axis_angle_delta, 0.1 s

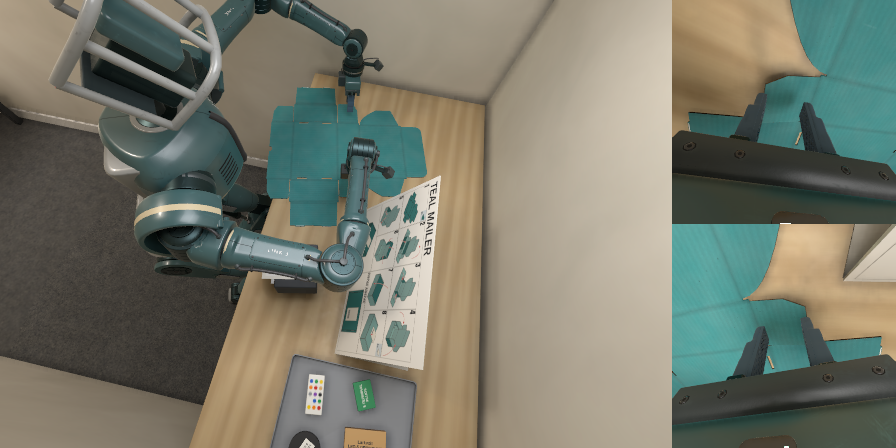R 453 -38 825, 2 13 -99, -19 -97 -13, 40. L 512 285 826, -2 -12 -99, -18 -98 12, 41. Base. Camera 269 -506 1655, 12 39 -92, 98 -19 4

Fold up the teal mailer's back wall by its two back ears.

right position: -0.3 -1.4 -1.3; rotation: 0.99 -0.11 0.07 0.3; gripper: 4.0
left position: 0.3 1.5 -1.4; rotation: -0.89 0.42 -0.17 0.4; gripper: 4.0
base: 0.0 0.0 0.0
